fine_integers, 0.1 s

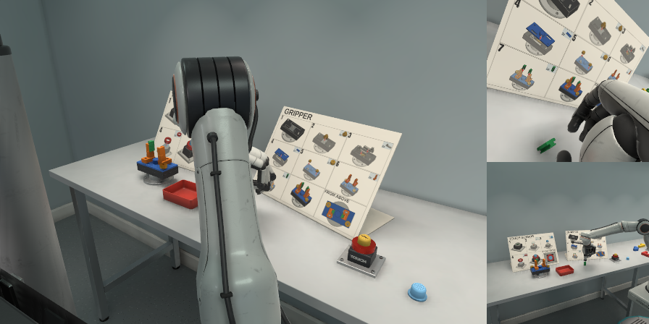R 575 290 69, -1 -7 -100, 64 -77 5, 19, tips 24 38 155, 24 95 157, 9 62 106, -14 57 94, -30 55 85. Base. Camera -176 -140 521, 80 48 -37, 51 -86 -1
57496,28980,6917,28930,10440,-467,1857,2445,3847,15463,2425,9464,15672,909,6205,10563,-1372,5663,9368,-3009,5525,8459,0,0,0

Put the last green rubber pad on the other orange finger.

57177,28924,6518,30130,6725,-334,1854,2452,3853,15463,2425,9451,15663,906,6222,10503,-1378,5675,9370,-2977,5514,8460,2,-25,-1
